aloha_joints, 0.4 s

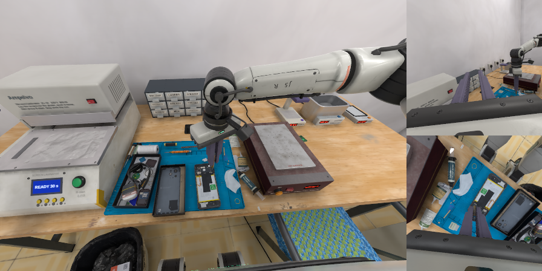R joints 105 24 -103 106 -79 80 -125, 408 -63 94, 0 0 -100, -42 91 0, 9. L joints 57 129 -71 126 29 47 -114, 377 345 354, 73 -68 1, -68 -73 0, 24. Torso joints 259. Base. Head -5 46. Camera 150 -7 480, 69 -6 -72, -9 -100 0
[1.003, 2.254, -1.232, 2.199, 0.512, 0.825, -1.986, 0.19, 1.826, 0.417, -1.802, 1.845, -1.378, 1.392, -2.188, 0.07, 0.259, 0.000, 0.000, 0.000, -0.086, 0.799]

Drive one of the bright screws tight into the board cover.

[1.003, 2.254, -1.232, 2.199, 0.512, 0.825, -1.986, 0.19, 1.823, 0.418, -1.805, 1.846, -1.381, 1.388, -2.170, 0.00, 0.259, 0.000, 0.000, 0.000, -0.086, 0.798]
